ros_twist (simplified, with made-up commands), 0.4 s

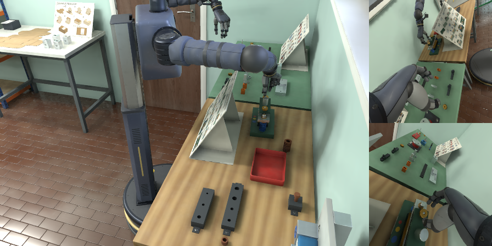R 539 -93 960, 0 -1 -100, 59 81 -1, 37, tips 15 21 124, 24 72 125, 6 73 125, -10 40 66, -22 40 59. L 418 399 1093, 0 0 -100, -33 94 0, 57, tips 15 -11 124, 24 -82 125, 6 -83 126, -10 -40 66, -21 -40 59. Base. Camera -6 -1329 1672, 9 82 -56, 99 -13 -4

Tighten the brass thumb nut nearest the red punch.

right_twist: {linear: {x: 0.001, y: 0.002, z: -0.011}, angular: {x: 0.00, y: 0.00, z: 0.00}}
right_gripper: {position: 0.036}
right_thumb: {thumb_x: 0.000, thumb_y: 0.000, thumb_z: 0.000}
right_index: {index_x: 0.000, index_y: 0.000, index_z: 0.000}
right_middle: {middle_x: 0.000, middle_y: 0.000, middle_z: 0.000}
right_ring: {ring_x: 0.000, ring_y: 0.000, ring_z: 0.000}
right_little: {little_x: 0.000, little_y: 0.000, little_z: 0.000}
left_twist: {linear: {x: 0.000, y: 0.000, z: 0.000}, angular: {x: 0.00, y: 0.00, z: 0.00}}
left_gripper: {position: 0.056}
left_thumb: {thumb_x: 0.000, thumb_y: 0.000, thumb_z: 0.000}
left_index: {index_x: 0.000, index_y: 0.000, index_z: 0.000}
left_middle: {middle_x: 0.000, middle_y: 0.000, middle_z: 0.000}
left_ring: {ring_x: 0.000, ring_y: 0.000, ring_z: 0.000}
left_little: {little_x: 0.000, little_y: 0.000, little_z: 0.000}
cmd_vel: {linear: {x: 0.000, y: 0.000}, angular: {z: 0.000}}
